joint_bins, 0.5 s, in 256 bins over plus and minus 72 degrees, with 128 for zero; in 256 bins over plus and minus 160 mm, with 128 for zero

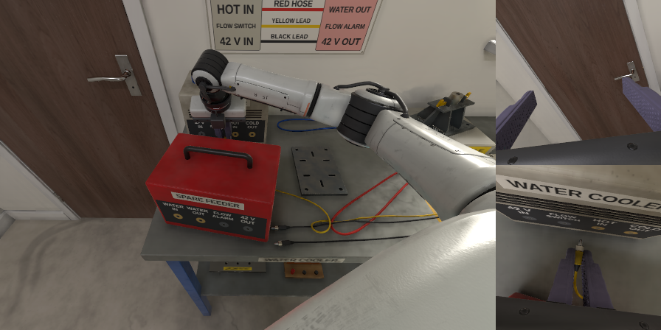R joints 74 29 -70 75 -127 91 71, 632 -233 938, 31 -19 -93, -50 -87 1, 11. L joints 79 70 -11 137 -108 90 28, 424 291 1395, 98 -13 -15, -17 -93 -31, 128. Torso joints 395. Base. Head -29 46. Camera 141 -39 1365, 61 -34 -72, -48 -87 0

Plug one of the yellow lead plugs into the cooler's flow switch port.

130 119 127 116 127 125 126 0 128 128 128 128 128 128 128 255 128 128 128 128 128 128
